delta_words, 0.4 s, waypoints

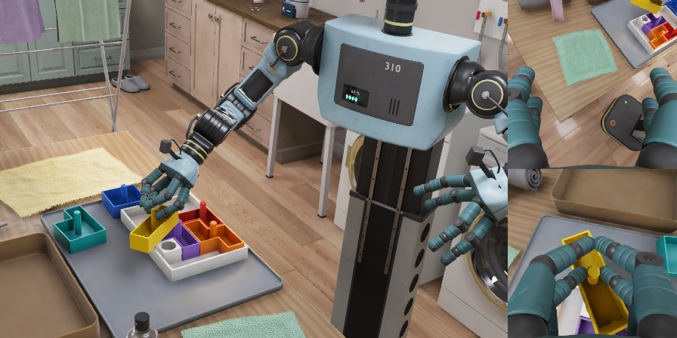R -173 690 1147, -54 63 -56, -72 0 69, 0, tips 19 -4 131, 19 9 130, -19 15 131, -19 -14 130. L 322 512 852, -73 67 13, 2 -16 99, 112, tips 19 66 131, 19 -66 131, -19 -66 131, -19 66 131. Base. Camera 1719, 3 45 89, 100 -6 0

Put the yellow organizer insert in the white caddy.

R right 73 down 5 away 17 cw 30t500502499i500497499m500495498r500504498 L right 1 tipaway 0 B500500500
